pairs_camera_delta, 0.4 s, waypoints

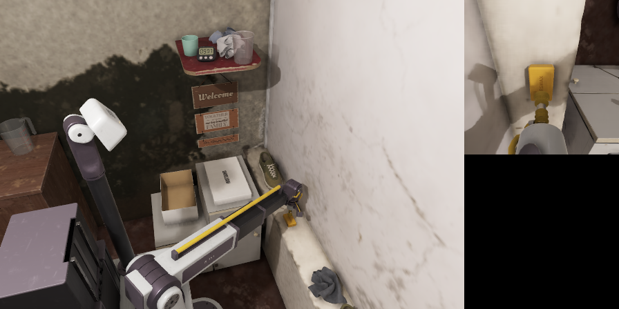R 291 304 1639, 3 77 64, -88 32 -35, 40. Camera 1443, -2 -78 -63

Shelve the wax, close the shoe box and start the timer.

position x=-93 y=-111 z=-28 rotation rx=+13.8 ry=+5.2 rz=-6.3
